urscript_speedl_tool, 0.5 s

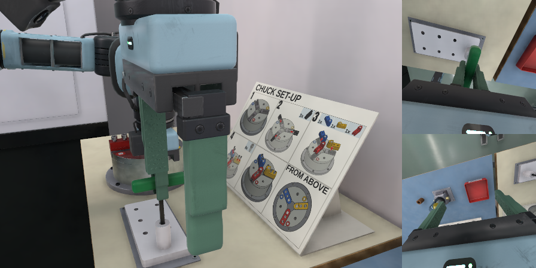R -22 113 217, 0 100 0, -36 0 93, 110. L -80 273 517, 1 100 0, 37 0 -93, 17. Base. Camera 413, -1 31 95, 100 2 0

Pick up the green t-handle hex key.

speedl(in_tool([0.000, 0.000, 0.000, 0.00, 0.00, 0.00]), a=5) # right
rq_move(0) # right
speedl(in_tool([0.001, -0.011, -0.157, 0.00, 0.00, -0.04]), a=5) # left
rq_move(255) # left
set_base([0.000, 0.000, 0.000])
